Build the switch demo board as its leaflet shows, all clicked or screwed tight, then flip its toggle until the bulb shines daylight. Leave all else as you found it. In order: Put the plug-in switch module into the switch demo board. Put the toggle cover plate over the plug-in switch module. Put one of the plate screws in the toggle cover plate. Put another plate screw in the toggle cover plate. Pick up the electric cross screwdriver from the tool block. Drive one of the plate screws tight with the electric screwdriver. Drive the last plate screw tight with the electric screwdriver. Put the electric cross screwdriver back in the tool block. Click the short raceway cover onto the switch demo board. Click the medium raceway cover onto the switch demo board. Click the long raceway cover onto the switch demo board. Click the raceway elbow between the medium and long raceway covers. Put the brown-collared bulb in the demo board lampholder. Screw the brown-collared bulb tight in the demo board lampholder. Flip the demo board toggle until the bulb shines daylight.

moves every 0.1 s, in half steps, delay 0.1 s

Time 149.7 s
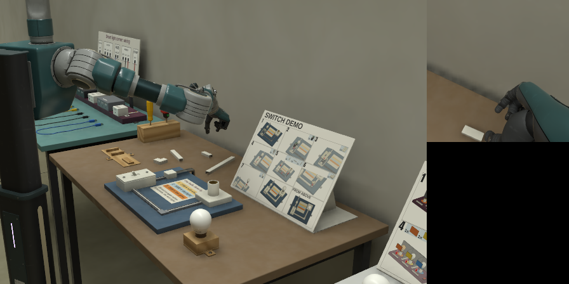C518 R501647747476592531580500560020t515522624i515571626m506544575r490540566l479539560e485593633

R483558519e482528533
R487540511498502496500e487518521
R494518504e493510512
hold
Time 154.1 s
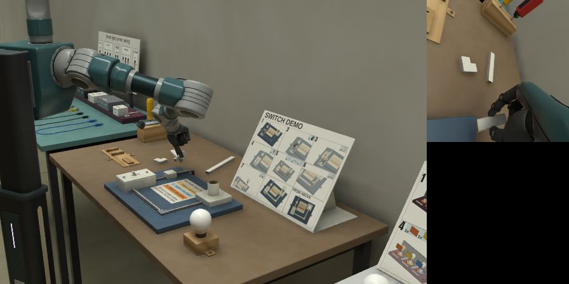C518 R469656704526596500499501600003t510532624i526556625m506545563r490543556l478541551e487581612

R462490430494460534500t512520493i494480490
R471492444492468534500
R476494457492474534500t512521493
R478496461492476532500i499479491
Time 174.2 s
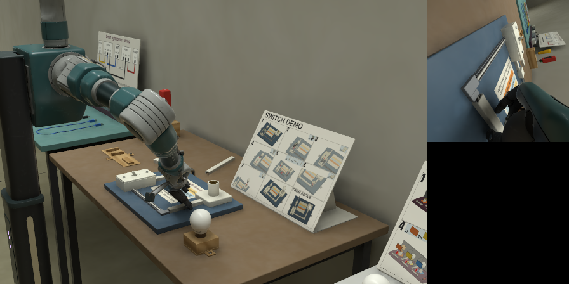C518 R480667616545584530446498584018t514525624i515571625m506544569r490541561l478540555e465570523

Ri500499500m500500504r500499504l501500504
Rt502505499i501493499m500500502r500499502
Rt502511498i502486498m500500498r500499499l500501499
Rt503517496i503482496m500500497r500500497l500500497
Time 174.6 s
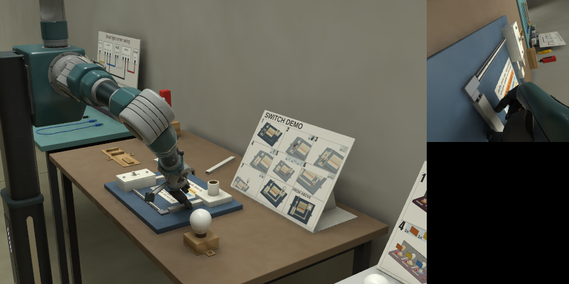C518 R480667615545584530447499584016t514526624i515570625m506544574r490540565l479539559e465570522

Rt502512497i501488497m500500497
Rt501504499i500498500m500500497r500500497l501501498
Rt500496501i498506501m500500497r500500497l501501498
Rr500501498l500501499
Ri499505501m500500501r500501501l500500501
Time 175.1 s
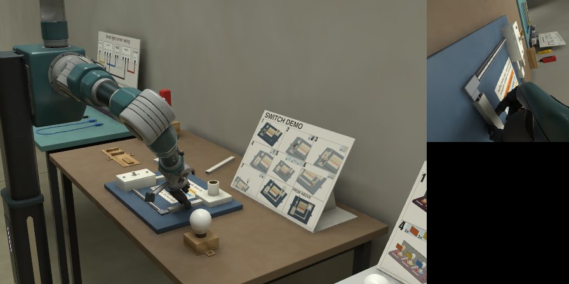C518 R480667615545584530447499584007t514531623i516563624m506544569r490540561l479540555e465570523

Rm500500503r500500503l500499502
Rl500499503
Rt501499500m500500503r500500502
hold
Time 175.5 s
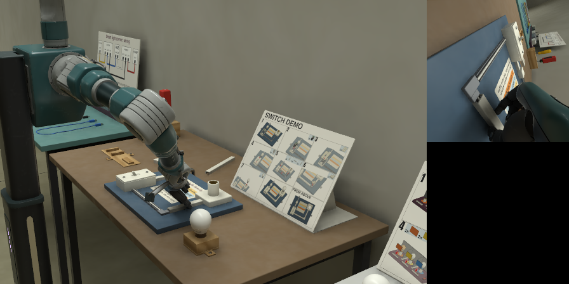C518 R480667616545584530446498584011t514530624i515568625m506543571r490540563l478539558e465570523

Rr500500501
Rt501496500i500502500m500500502r500500502l501500501
Rt501494500i500503500
Rt501493501m500500502l500500501
Rt501494501i500503501l500500501
Rt502495501i500503501
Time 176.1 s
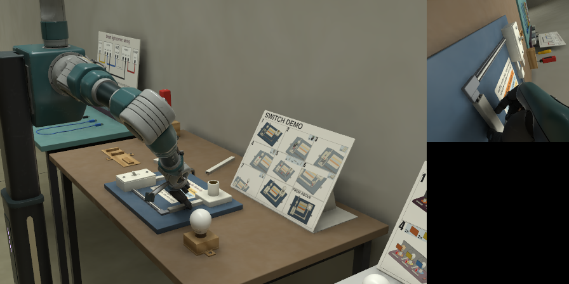C518 R480667616545584530446498584018t514524624i515570625m506543574r490541565l479539559e465570523

Rt502496501
Rt502496500
Rt502497500i500502500
Rt503497500
hold
R496492504
R496480504t503499501
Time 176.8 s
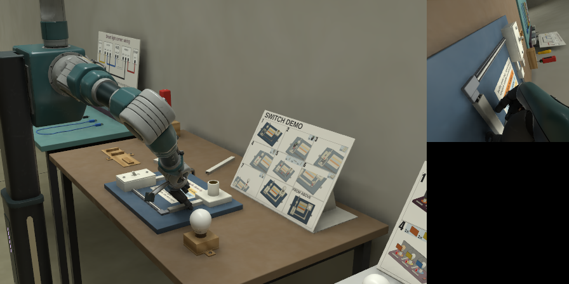C518 R480667616545584530446498584021t514521624i515572625m506543574r490541566l479539559e465570523

R496476498t501501500i500499500
R501478490t499502500
R505486482t498502500
R509496477
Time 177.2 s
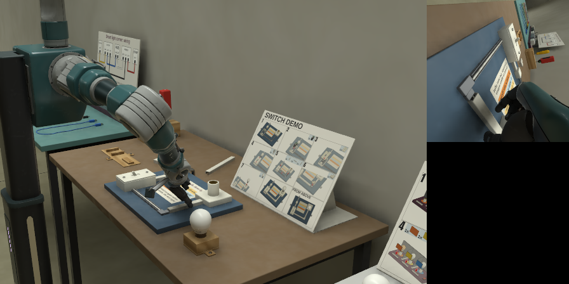C518 R481663614545584530447499584022t517521625i515572626m506543574r490541566l479539559e463567520

R511504481t499501500
R508512492502500500500
R502516502
R502518504
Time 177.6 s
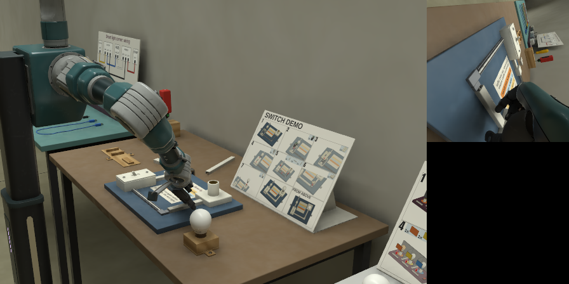C518 R483664609544584530446498584020t515522625i515571625m506543574r490541566l479539559e462566519

R504520504
R506518502
R506518500i501504501
hold
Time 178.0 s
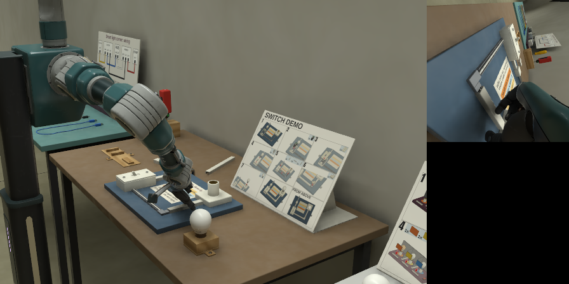C518 R483665610544584532446496584019t515522625i515569624m506543574r490541566l479539559e462567520

Ri501505502
R504514500
R504508500i501506502
R504496500i501506502
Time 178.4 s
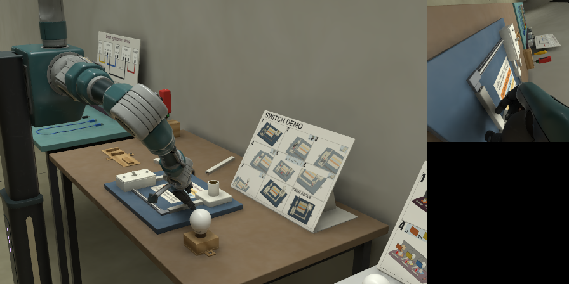C518 R483665610544584532446496584019t515522625i515569625m506543574r490541566l479539559e462566520

R504476502
R505456510
R513446523498502498500i500498499
R522444533i499497499
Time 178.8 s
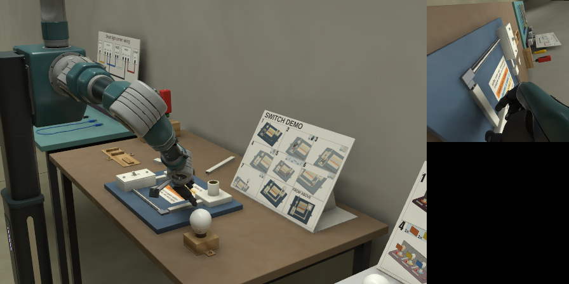C518 R484660610544584531446497584022t515522625i516575627m506543574r490541566l479539559e460564518

R533444548496504500500i499497499
R543446559496506500500
R539458552
R524472535500504500500
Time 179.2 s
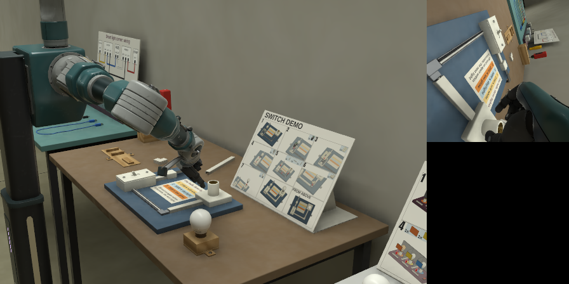C518 R492648620545585528448499586020t515522625i515572626m506543574r490541566l479539559e462565520

R509486519
hold
hold
hold
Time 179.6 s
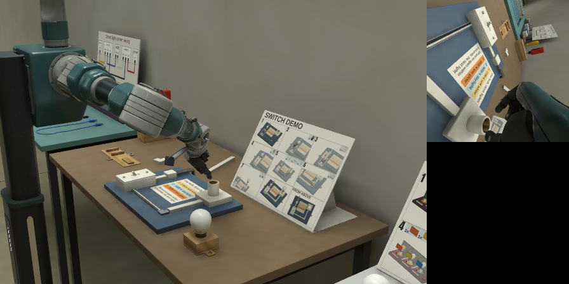C518 R495644624546585528450499586020t515522625i515572626m506543574r490541566l479539559e465567522

hold
hold
R494500504
hold
hold
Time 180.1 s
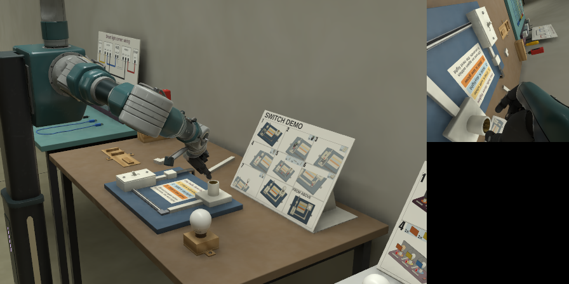C518 R495644624546585528450499586020t515522625i515572626m506543574r490541566l479539559e465567522

hold
B500499503
B499497513
B498492527
B497488542
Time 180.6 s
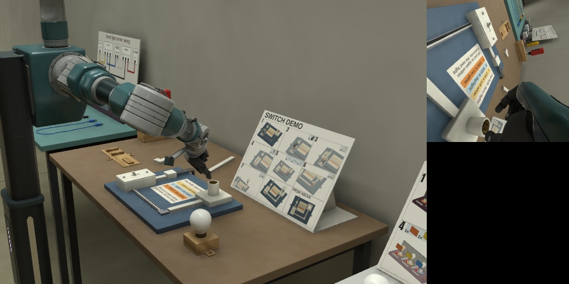C518 R495644626545585528448499586020t515522625i515572626m506543574r490541566l479539559e466567522

B496484554
B496481563
B496479569
B495478572
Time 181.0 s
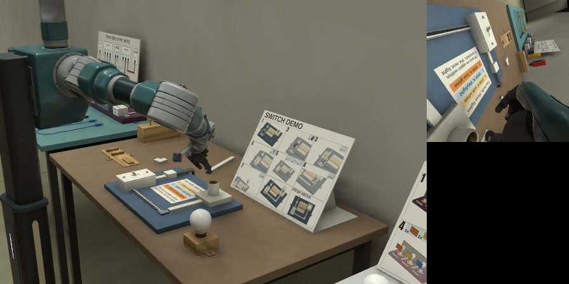C518 R494644637540585535436499577020t515522625i515572626m506543574r490541566l479539559e482567531

R496498504 B495479572
B496480568
B496482561
B497485551
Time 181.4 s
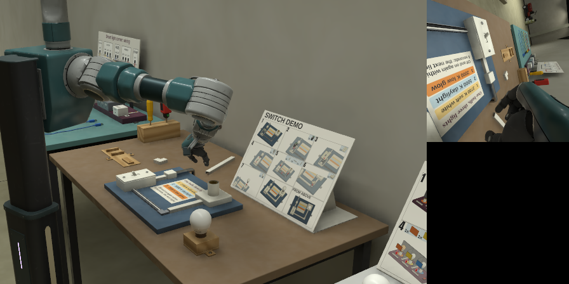C518 R491644653532585543421499561020t515522625i515572626m506543574r490541566l479539559e501567547

B498489538
B498493524
hold
hold
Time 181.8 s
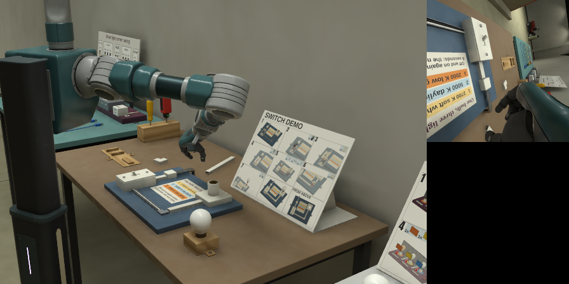C518 R487644662526585546414499551020t515522625i515572626m506543574r490541566l479539559e511567558

hold
hold
hold
R501504512
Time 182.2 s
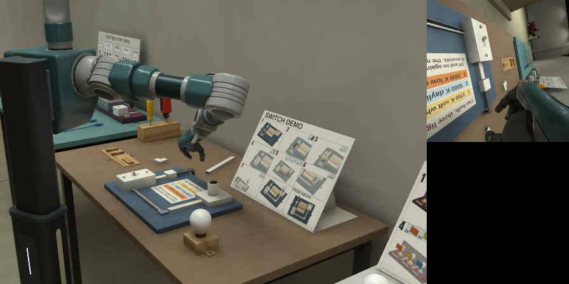C518 R487644662526585546414499551020t515522625i515572626m506543574r490541566l479539559e510567557

R506508528
R515514553
R524522574500502500500
R529526588
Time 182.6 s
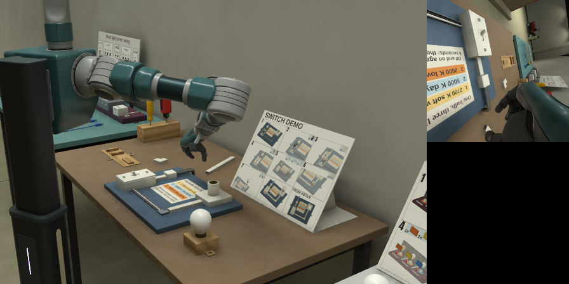C518 R489646668526585546414499551020t515522625i515572626m506543574r490541566l479539559e512571563

R533528594
R533528594500502498500
R533528594
R533528594500502498500e493542588
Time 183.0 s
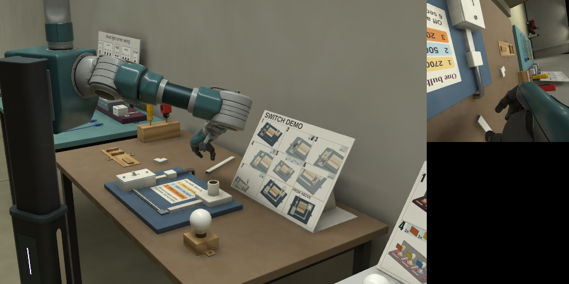C518 R497653689527585546415499552020t515522625i515572626m506543574r490541566l479539559e514583580

R533528594e489536591
R531526588
R528524578500502500500
R519516557
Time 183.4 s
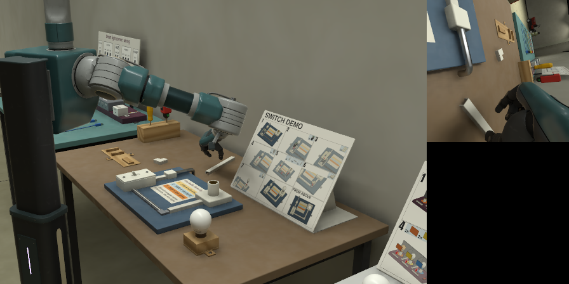C518 R505660711527585545415499552020t515522625i515572626m506543574r490541566l479539559e510593603

R510510535
R505502516
hold
hold
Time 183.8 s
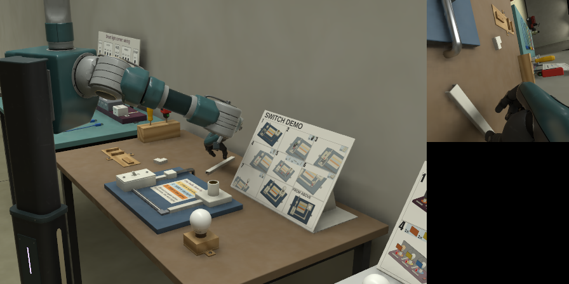C518 R508662718527585545415499553020t515522625i515572626m506543574r490541566l479539559e508595608

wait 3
R498498498
hold
R498498498
R498498498
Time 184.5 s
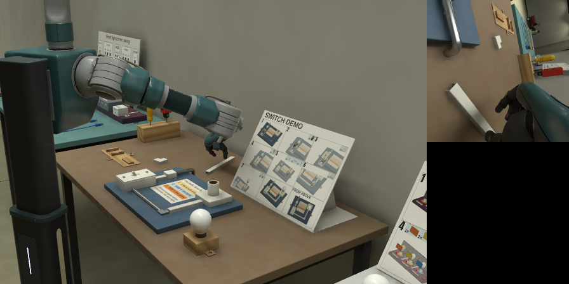C518 R508662718528585545415499553020t515522625i515572626m506543574r490541566l479539559e508595608

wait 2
R498506502
R498514504
R498522506
R500528506
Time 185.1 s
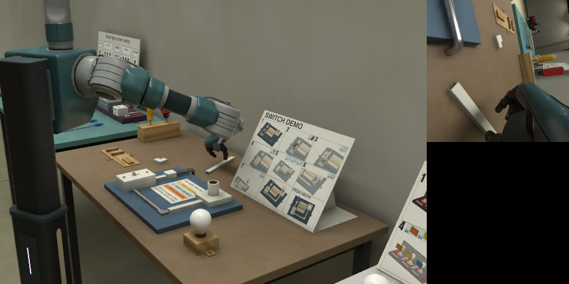C518 R508664719528585545415499553020t515522625i515572626m506543574r490541566l479539559e507596609

R500530506
R500524506t500503500i500496500
R500518504t500505500i500494500
R498510502t500505500
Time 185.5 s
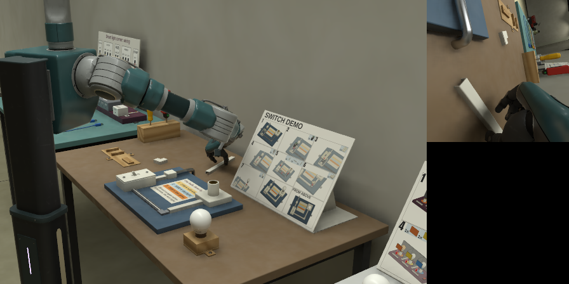C518 R509670720528585545415499553020t515523625i515571626m506543574r490541566l479539559e505600612

R498502500t500505500i500494500
Rt500505500i500494500
Rt500505500i500494500
Rt501505500i501494500
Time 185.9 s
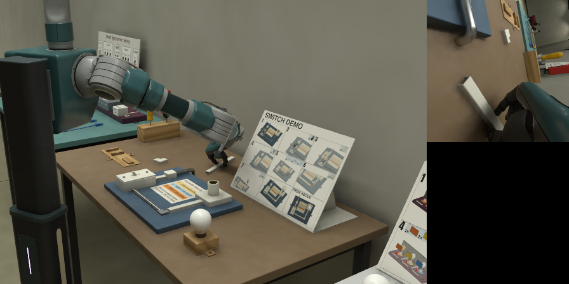C518 R509671721528585545415500553010t515528625i515564626m506543574r490541566l479539559e504601613

Rt501503500i501493500
Rt501507498i501492497m500500499
Rt501515495i502485494m500500497r500500497l500500497
Rt502519494i503483493
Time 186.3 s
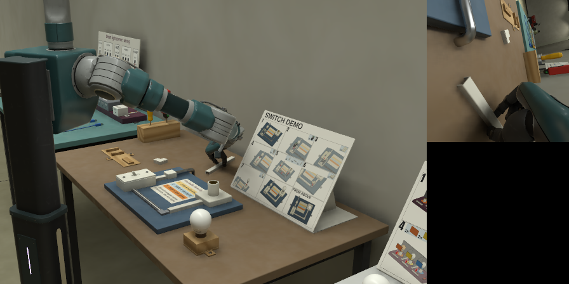C518 R509671721528585545415499553007t515530625i515560627m506543574r490541566l479539559e504601613

Rt501512496i502490496m500500497l501500497
Rt501509497i501492497m500500497r500500497l501501498
Rm500500497l501501498
R496492498m500500497r500500497l500500498
R496480496m500500497r500500497l500500498
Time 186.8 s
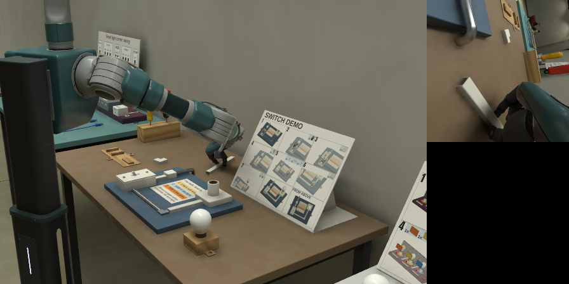C518 R509671721528585545415500553006t515531624i516560625m507543569r490541561l479540555e504601613

R491462487500496498500e517476485
R483448475500492498500m500500497r499501497l500501498e524466471
R469440454500484500500
R456442433500478500500m500500497l500501498
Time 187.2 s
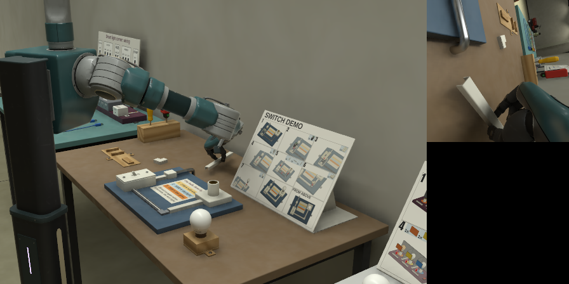C518 R507664718527585546414500551006t515531624i516560625m507544566r490541558l479540553e507596609

R447454419500472500500t501510497i501490497m500501498r500501499
R441466410498468502500t502512497i502488497l500501499
R437474408498466502500t501514496i502486496m500501499r500501499e512474433
R435478406500466500500t502516495i503484494r500501499e510470436
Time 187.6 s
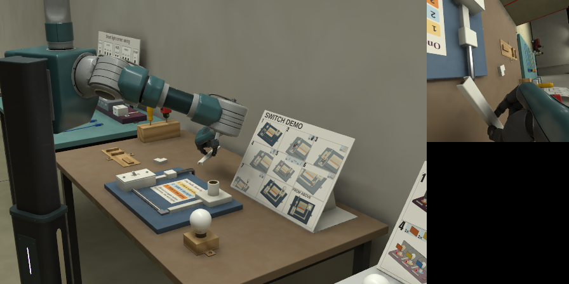C518 R497654702518585550406500533006t515531624i515560625m507544563r490542557l478541551e512590593

R435480406500466500500t502518494i503482493
R435482404500466502500t502520493i503481492
R435488404500466502500
R437494404498466500500
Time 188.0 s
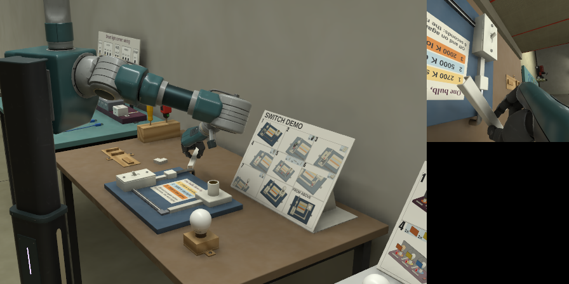C518 R481649679503584553400500506006t515532624i516560625m507545563r490543556l478542551e513582576

R435502404498464500500
R435508404500464502500
R435510406500466502500
R435512406498466500500
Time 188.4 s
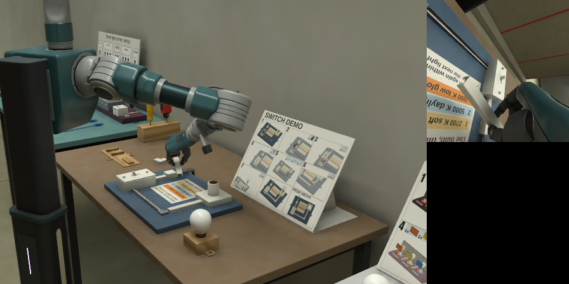C518 R469650660491585553401500483006t515532624i516560625m507545563r490543556l478542551e512579568

R437516408498466500500
R439522410500468502500
R445532419500470502500t502516495i503484494
R452538431498474500500t502514496i503486495
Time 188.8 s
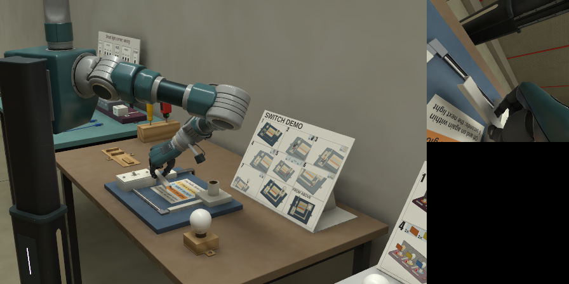C518 R454654638477584548410500457006t515532624i516560625m507545563r490543556l478542551e511575561

R465536452498482500500t501513496i502488496
R478528469500488500500t502515496i502486495
R489514485t501513496i501488496
Rt501509498i501492498
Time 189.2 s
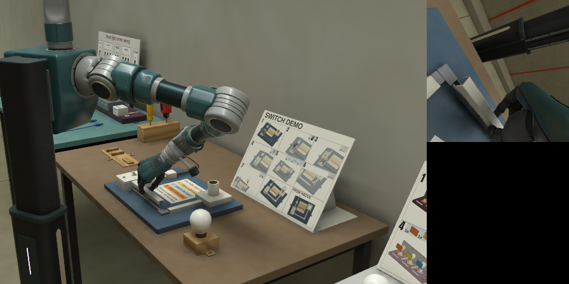C518 R448661628472585545416500447006t515531624i516560625m507545563r490543556l478542551e510577561

R498500500498500500500
R498500500
Ri501490497
hold
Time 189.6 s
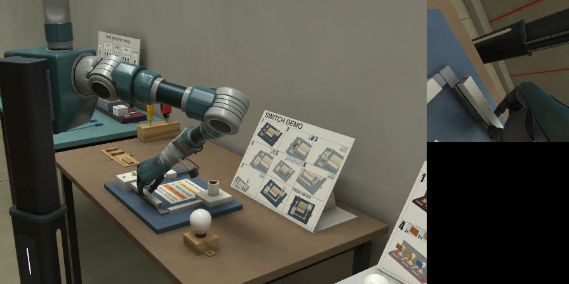C518 R447662628471585544416500446006t515532624i516561626m507545563r490543556l478542551e510577561

R496502502e504494504
R496504504
R496508508498500500500
R494510506
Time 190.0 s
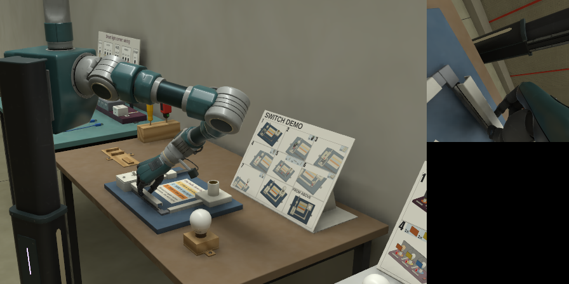C518 R447662628471585544416500446007t515531624i515561626m507545563r490543556l478542551e511577562

R496508504
R498506502
hold
hold
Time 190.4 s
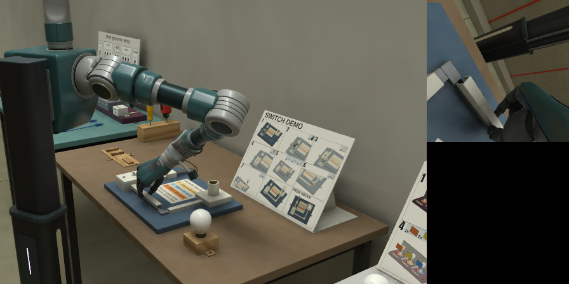C518 R447664629471585543416499446007t515531624i515561626m507545563r490543556l478542551e511579563

hold
R496502500500502502500
R496504500
R496506500498500502500
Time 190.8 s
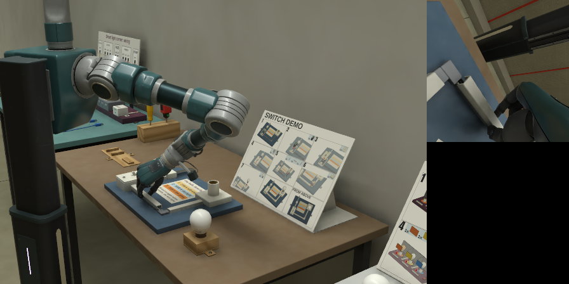C518 R447665629471585544415498447007t515531624i515561626m507545563r490543556l478542551e511579563

R496508500
R496510500
R496508500t501506498i501493498
Rt500502499i500498499
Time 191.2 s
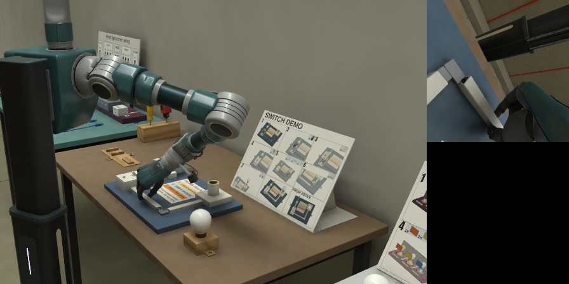C518 R446667629470585543416497446007t515531624i515561626m507545563r490543556l478542551e511581564

Rt500499500i500501500
Rt500499500i500502500
Rt500498500i500502500
Rt500498500i499502500
Rt500495500i499506500m500500502r500499501l500499501
Ri500506500r500497503l500500503
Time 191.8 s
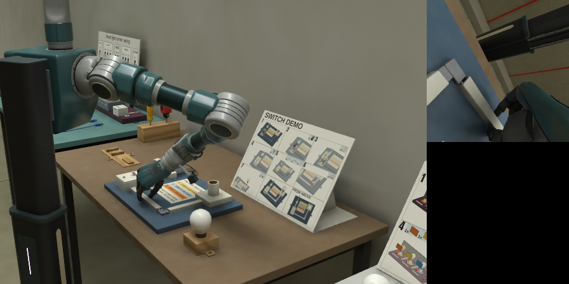C518 R446667629470585543416497446011t515529624i515563626m507545563r490543556l478542551e511581564

R498500500m500499507r500498506l500499504
Rm500499504r500499504l501497504
Rm499499508r500500503l501498505
Rm499499504r500500502l500500503
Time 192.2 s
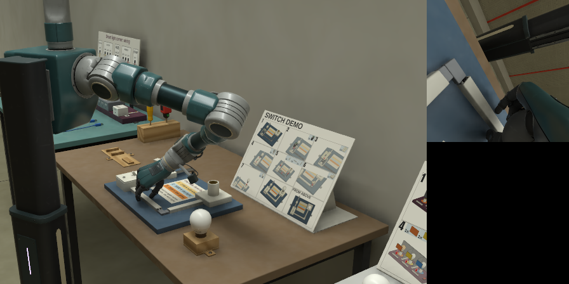C518 R446667629470585543416497446017t515525624i515569626m507544569r490540561l478540556e511581564

Ri500499500r500500502l500500503
Rm500500502r500500502
Rr500500502
Rr500500502
Rm500501501r500500502
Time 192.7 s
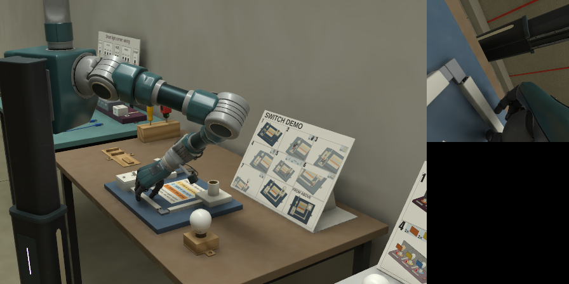C518 R446667629470585543416497446017t514524624i515569626m506543574r490540565l478539559e511581564

R496498500
R496488500
R500476500
R508476504
R516484509
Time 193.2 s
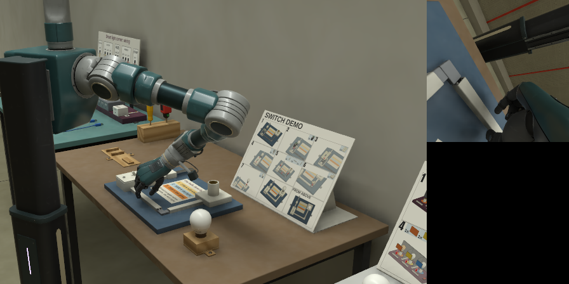C518 R447664630470585543416497446017t514524624i515569626m506544574r490540566l478539559e511580564

R521496513
R523506513
R511514511
R500520506
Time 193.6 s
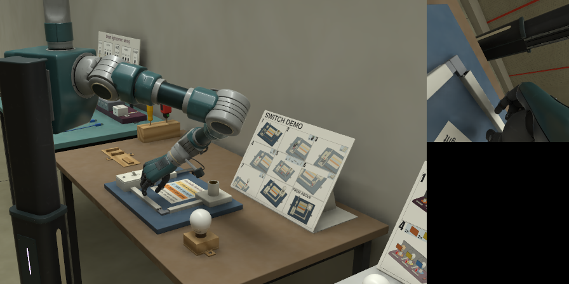C518 R452664632470585543416497446017t514524624i515569626m506544574r490540566l478539559e511579564

R494520502
R496522504i500501500
R498522506
Ri500504501
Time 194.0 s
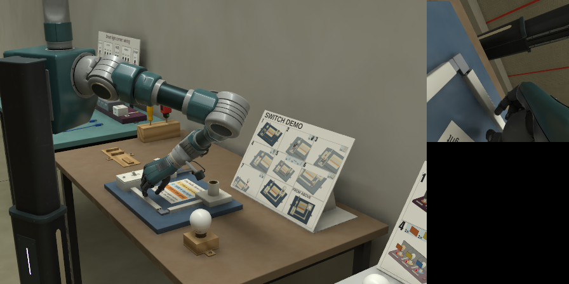C518 R451665632468585542416496446016t514524624i515566624m506544574r490540566l478539559e511581565

hold
Ri500504502
Ri500505502
R500512504
R500502504502502496500i500506502
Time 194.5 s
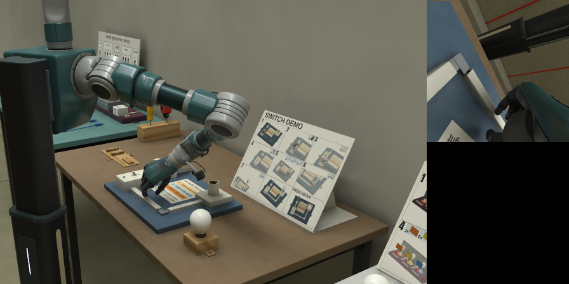C518 R451665632468585542416495446016t514524624i515567625m506544574r490540566l478539559e511581565

R498482504i501505502
R495462510502504498500t501497500i501508501
R496450530500514498500t500495500i500504500
R497452554500522498500i499502499
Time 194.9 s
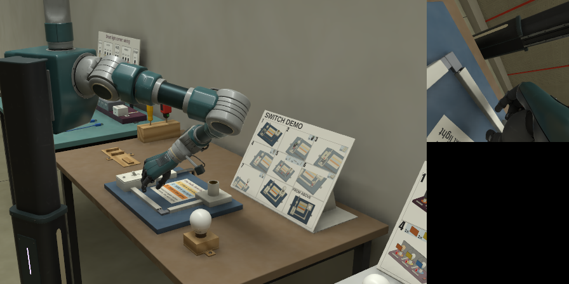C518 R451659635470585544414496448021t515523624i516574626m506544574r490540566l478539559e511579564

R495462582500532498500t500497500
R494472604500540498500
R493480614500544498500
R493488616500546498500e504532560
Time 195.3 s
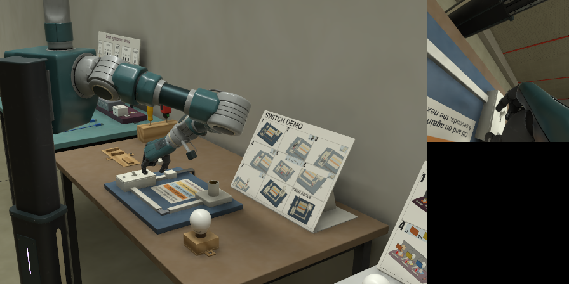C518 R451652654483586549404497472025t515520624i515575626m506544574r490540566l478539559e512581569

R493500616500546498500e502532570
R493508616500546498500i500499500
R493516616500546498500
R493520616500546498500
